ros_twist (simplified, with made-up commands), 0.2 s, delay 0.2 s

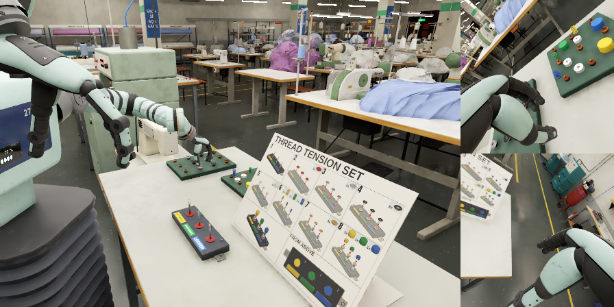R 467 -309 1225, 0 0 -100, 100 0 0, 81, tips 13 -10 103, 18 89 104, 3 90 105. L 406 436 897, 2 1 -100, -56 -83 -2, 34, tips 12 -16 105, 20 -63 105, 5 -63 105. Base. Camera 664 -575 1336, -14 92 -37, 99 15 -1

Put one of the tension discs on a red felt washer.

right_twist: {linear: {x: 0.000, y: 0.000, z: 0.000}, angular: {x: 0.00, y: 0.00, z: 0.00}}
right_gripper: {position: 0.081}
right_thumb: {thumb_x: 0.000, thumb_y: 0.000, thumb_z: 0.000}
right_index: {index_x: 0.000, index_y: 0.000, index_z: 0.000}
right_middle: {middle_x: 0.000, middle_y: 0.000, middle_z: 0.000}
left_twist: {linear: {x: -0.074, y: 0.170, z: -0.063}, angular: {x: -0.03, y: 0.04, z: 0.25}}
left_gripper: {position: 0.035}
left_thumb: {thumb_x: 0.000, thumb_y: 0.000, thumb_z: 0.000}
left_index: {index_x: 0.000, index_y: 0.000, index_z: 0.000}
left_middle: {middle_x: 0.000, middle_y: 0.000, middle_z: 0.000}
cmd_vel: {linear: {x: 0.000, y: 0.000}, angular: {z: 0.00}}
